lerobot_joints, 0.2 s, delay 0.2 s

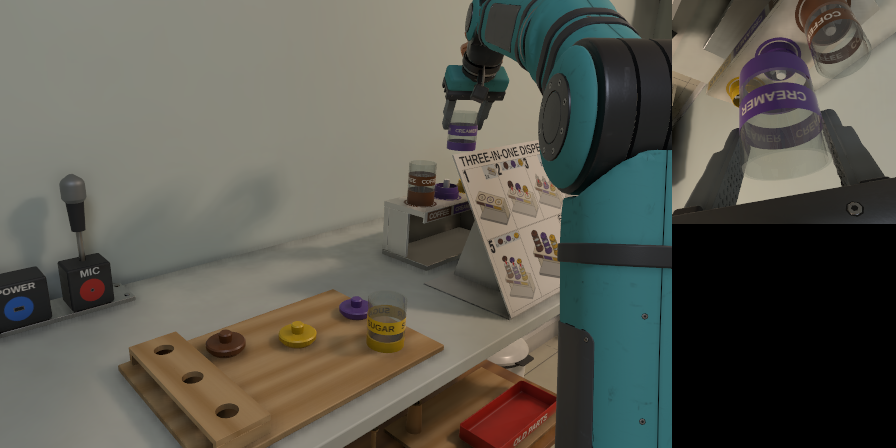R joints 60 13 70 5 63 -8, 496 -726 1123, 34 -43 -84, 79 61 0, 57. Camera 114 316 1249, 52 -79 -31, -83 -56 2
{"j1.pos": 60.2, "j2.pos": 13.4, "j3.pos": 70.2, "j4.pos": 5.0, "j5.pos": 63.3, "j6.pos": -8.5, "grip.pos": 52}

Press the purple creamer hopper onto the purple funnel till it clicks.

{"j1.pos": 59.6, "j2.pos": 16.8, "j3.pos": 72.0, "j4.pos": 3.8, "j5.pos": 58.1, "j6.pos": -6.4, "grip.pos": 43}
